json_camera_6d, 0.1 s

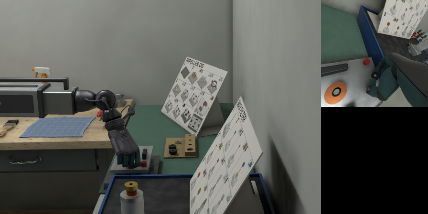R -102 198 1508, -3 91 42, 60 36 -72, 5, tips 17 29 104, 18 64 105, 7 34 78, -8 30 71, -17 31 63. Base. Camera 1573, -4 -96 -28
{"arm": {"position": [-0.102, 0.198, 1.508], "rotation": [0.802, -0.228, 0.552, 0.596, 0.358, -0.719], "gripper": 0.005, "thumb": [0.017, 0.029, 0.104], "index": [0.018, 0.064, 0.105], "middle": [0.007, 0.034, 0.078], "ring": [-0.008, 0.030, 0.071], "little": [-0.017, 0.031, 0.063]}, "base": [0.000, 0.000, 0.000]}

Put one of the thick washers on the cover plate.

{"arm": {"position": [-0.102, 0.203, 1.510], "rotation": [0.802, -0.228, 0.552, 0.596, 0.358, -0.719], "gripper": 0.002, "thumb": [0.017, 0.031, 0.102], "index": [0.019, 0.062, 0.104], "middle": [0.007, 0.034, 0.078], "ring": [-0.008, 0.029, 0.070], "little": [-0.017, 0.031, 0.065]}, "base": [0.000, 0.000, 0.000]}
